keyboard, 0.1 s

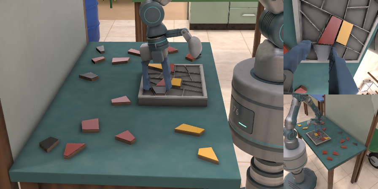R 69 552 1159, 19 98 -4, 96 -19 -21, 57. Base. Camera 604, -1 45 89, 100 2 0

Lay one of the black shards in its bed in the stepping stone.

> a1 r4
